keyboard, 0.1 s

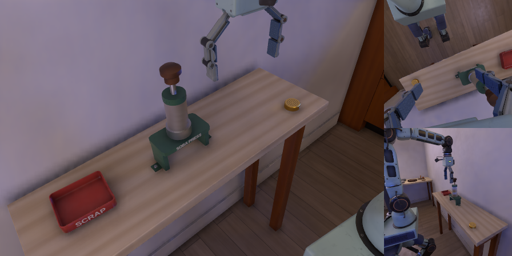R 80 324 534, 0 100 0, -87 0 -49, 138. Base. Camera 597, -5 67 74, 100 8 0

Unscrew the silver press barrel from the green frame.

> a2 r5 e5 x4
